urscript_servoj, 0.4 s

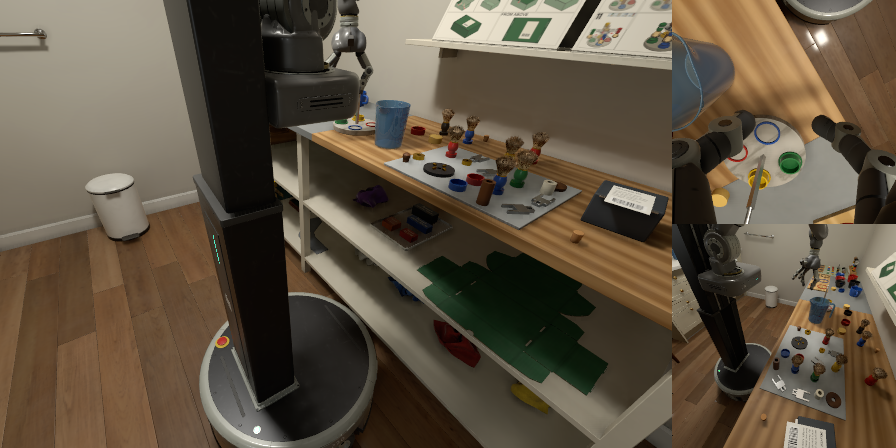R joints -10 32 41 112 -47 59 -92, 417 323 1038, 0 -8 -100, -83 56 -4, 56, tips 0 -41 175, 30 124 157, 0 38 178, -30 125 157. Torso joints 863. Base. Camera -251 -608 1226, 47 69 -55, 84 -55 3
servoj([-0.1787, 0.5581, 0.7167, 1.9613, -0.8168, 1.0243, -1.6104])
rq_move(162)
set_thumb([0.000, -0.041, 0.175])
set_index([0.030, 0.124, 0.157])
set_middle([0.000, 0.038, 0.178])
set_ring([-0.030, 0.125, 0.157])
set_torso([0.863])
set_base([0.000, 0.000, 0.0000])

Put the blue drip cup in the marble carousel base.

servoj([0.0438, 0.4166, 0.6904, 2.2631, -0.7403, 0.7266, -1.5282])
rq_move(161)
set_index([0.030, 0.124, 0.158])
set_ring([-0.030, 0.125, 0.156])
set_base([0.000, 0.000, -0.0006])
